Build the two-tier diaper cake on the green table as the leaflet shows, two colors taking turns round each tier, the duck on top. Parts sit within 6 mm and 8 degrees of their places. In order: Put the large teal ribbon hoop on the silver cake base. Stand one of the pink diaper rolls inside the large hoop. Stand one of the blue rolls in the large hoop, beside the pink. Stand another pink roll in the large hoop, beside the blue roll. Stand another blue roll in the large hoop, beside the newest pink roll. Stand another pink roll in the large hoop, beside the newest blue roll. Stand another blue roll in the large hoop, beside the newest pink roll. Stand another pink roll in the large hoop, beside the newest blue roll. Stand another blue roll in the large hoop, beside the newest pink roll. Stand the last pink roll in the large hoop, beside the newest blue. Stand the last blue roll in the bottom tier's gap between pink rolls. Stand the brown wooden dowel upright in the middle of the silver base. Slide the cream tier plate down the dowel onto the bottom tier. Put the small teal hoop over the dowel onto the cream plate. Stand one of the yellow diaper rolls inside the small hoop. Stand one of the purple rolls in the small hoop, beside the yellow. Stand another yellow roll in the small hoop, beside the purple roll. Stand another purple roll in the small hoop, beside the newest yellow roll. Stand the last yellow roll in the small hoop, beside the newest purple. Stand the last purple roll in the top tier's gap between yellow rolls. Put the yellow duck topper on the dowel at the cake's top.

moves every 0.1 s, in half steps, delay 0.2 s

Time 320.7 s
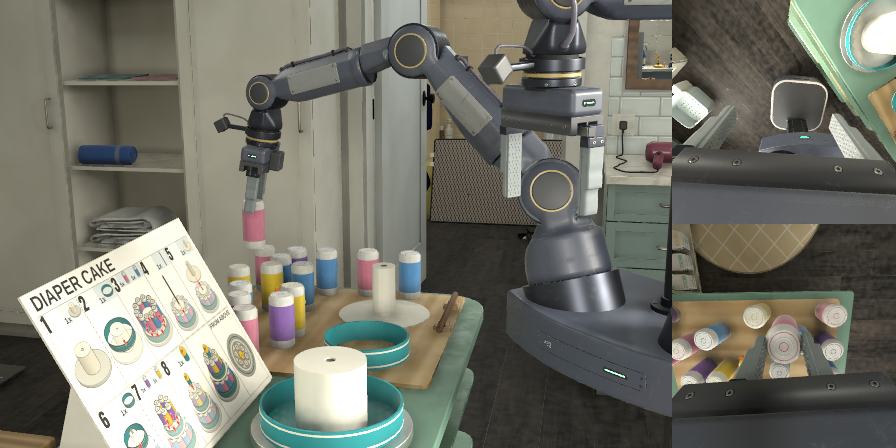C514 R456596670483598503519500598040e537517641 L557557490500600500450500586110e635498499

R540496396
R542498395498496501500
R541498398
R540496396499496498500
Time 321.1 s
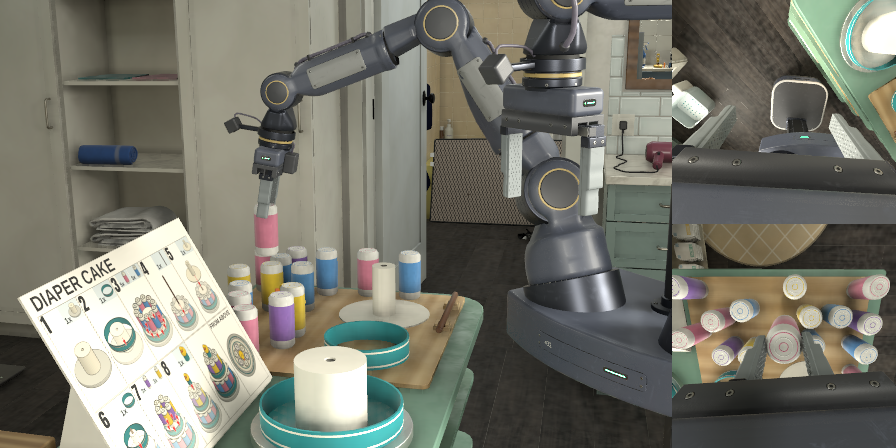C514 R465595648482598503517500599040e547508635 L557557490500600500450500586110e635498499

R540496396499496498500
R542498395500496500500
R541498398500496500500
R540496396
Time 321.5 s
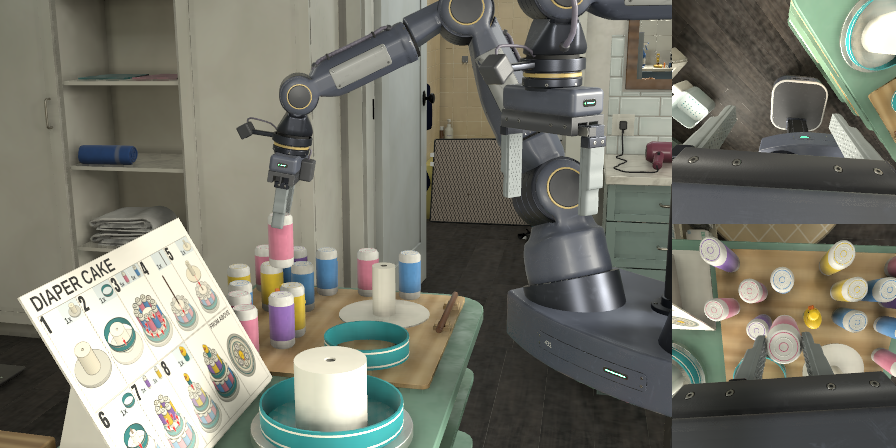C514 R473594625483598503514500599040e554503632 L557557490500600500450500586110e635498499

R542498395499496498500
R542498395
R540498396498496501500
R539498398498496501500
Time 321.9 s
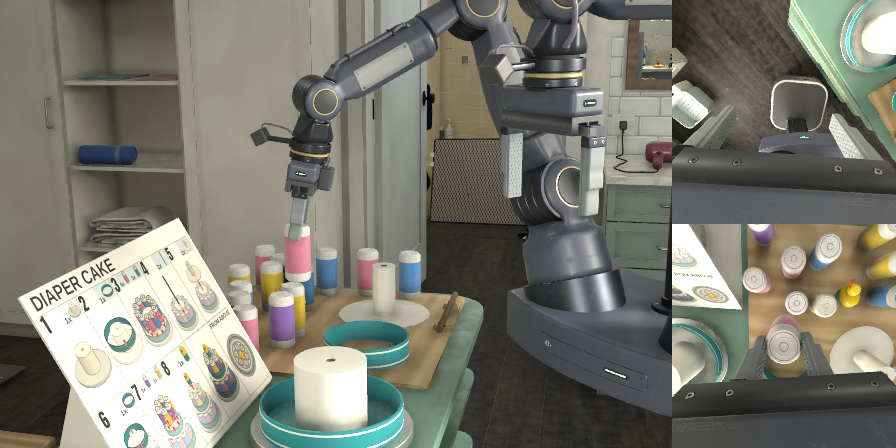C514 R482594603483599502512500599040e556502629 L557557490500600500450500586110e635498499

R541498398500496500500e487502479
R541498398500496500500
R541498398500496500500
R541498398499496498500
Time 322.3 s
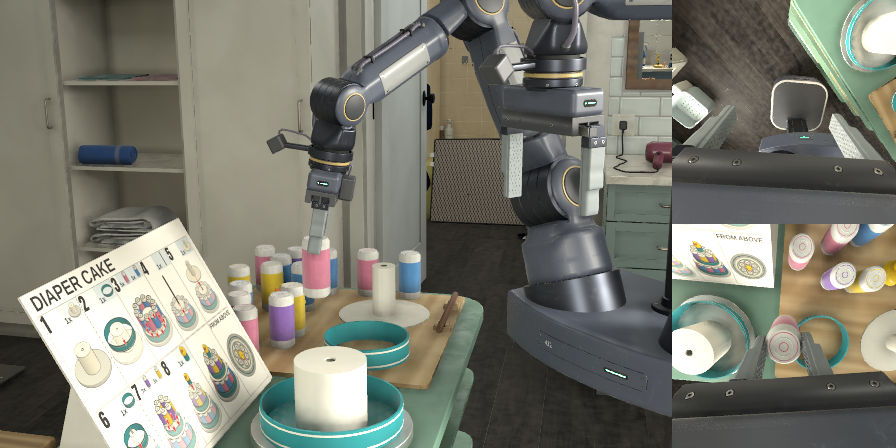C514 R490594581482598502509500600040e555502624 L557557490500600500450500586110e635498499

R541498398499496498500
R541498398498496501500
R540498396498496501500
R540498396498496501500
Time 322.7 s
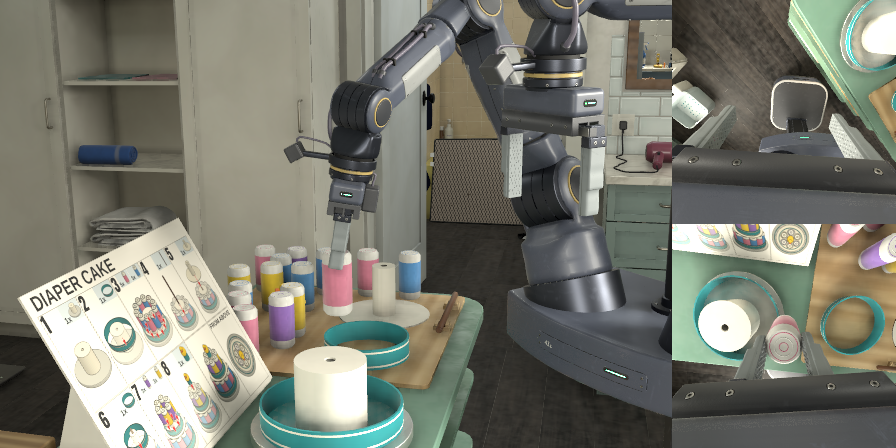C514 R498594558483598502507500600040e551502614 L557557490500600500450500586110e635498499

R539500398500496500500
R538504406
R534508416
R524514440
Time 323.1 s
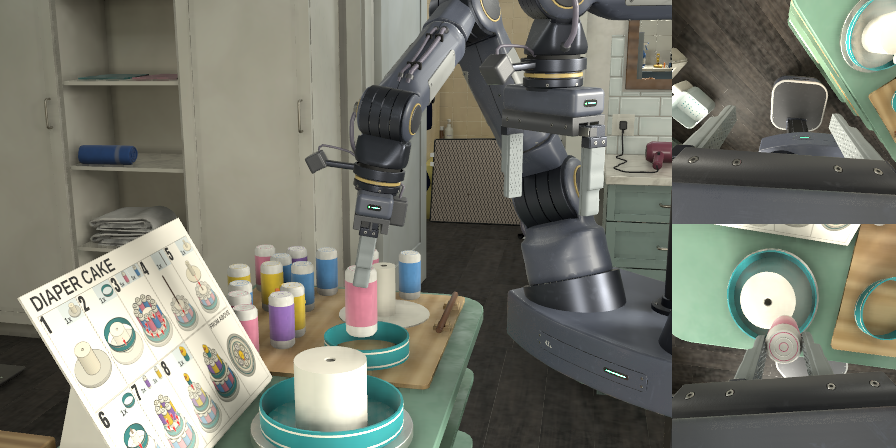C514 R507594536483599501504499600040e548505600 L557557490500600500450500586110e635498499

R515516463
R507510486
hold
R501500502
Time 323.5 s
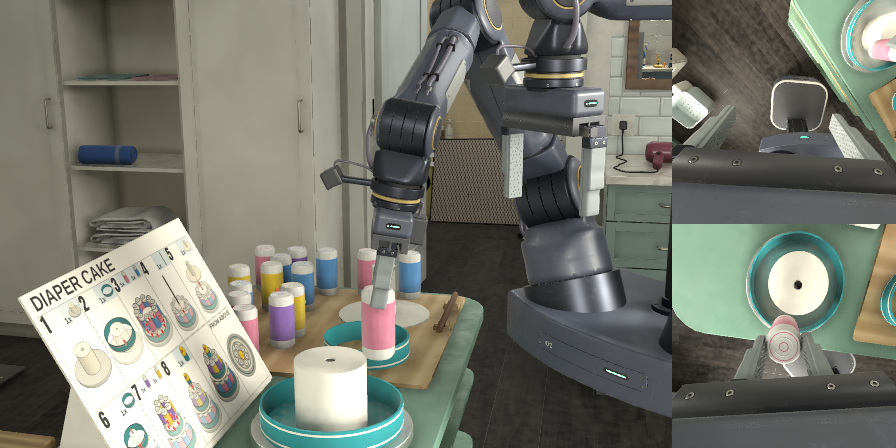C514 R510597527483598501504500600040e548507593 L557557490500600500450500586110e635498499

hold
R501502502
R502516504
R502532504
R501550502
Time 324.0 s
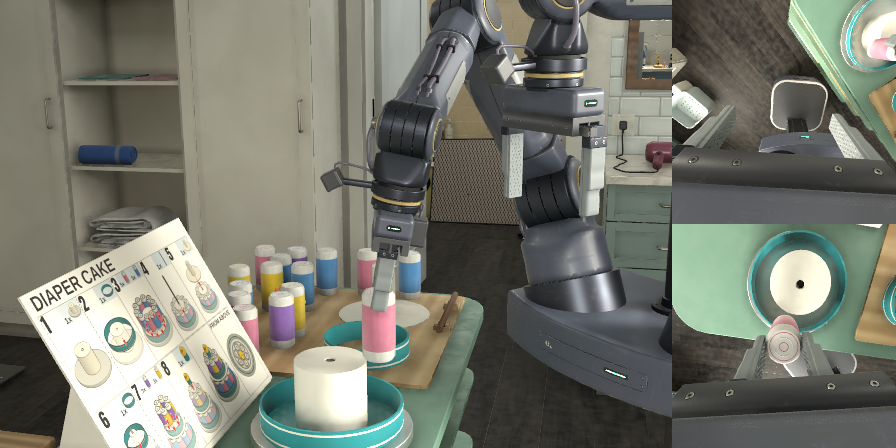C514 R510598527483598501504500600040e547507592 L557557490500600500450500586110e635498499

R500560500
R501566502
R501562502
R501558502
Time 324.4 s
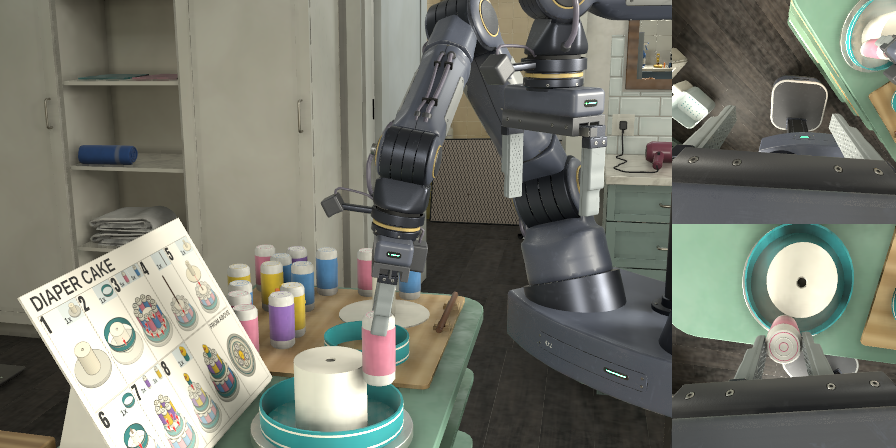C514 R510610527483599501504499600040e545511587 L557557490500600500450500586110e635498499

R503550501
R503540501
R501530502
R501516502
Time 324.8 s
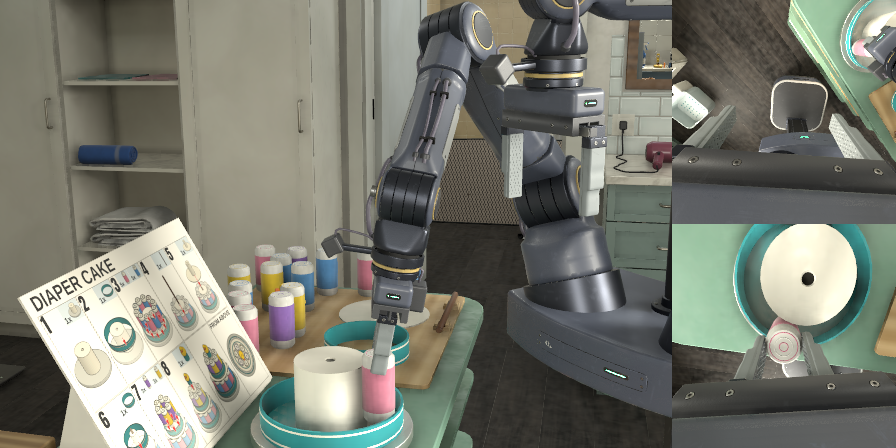C514 R510621527483599501504500600040e542514583 L557557490500600500450500586110e635498499

hold
hold
hold
hold
R502498504
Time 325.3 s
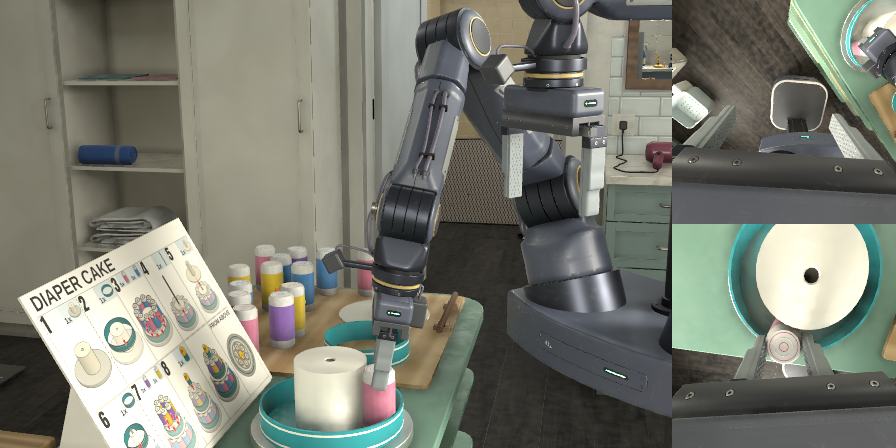C514 R510625527483599501504500600040e542515581 L557557490500600500450500586110e635498499

hold
hold
R501500502
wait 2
R501498502500500500510
R501498502500500500506
hold
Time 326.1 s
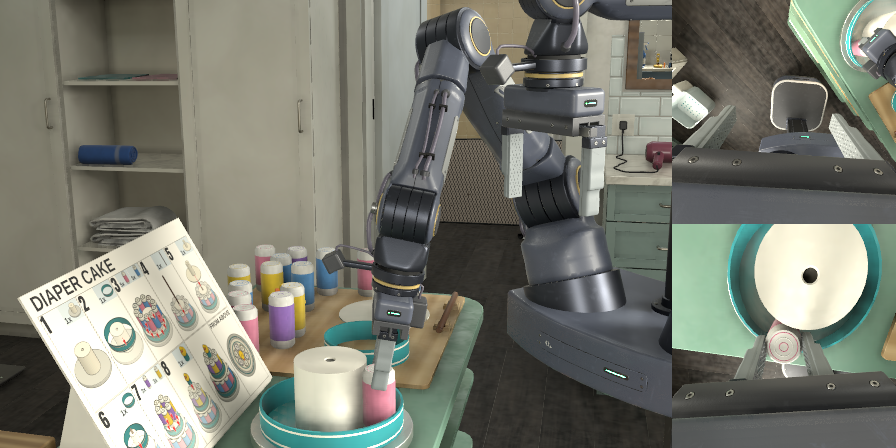C514 R510625527483599501504500600040e542515581 L557557490500600500450500586110e635498499

hold
hold
hold
hold
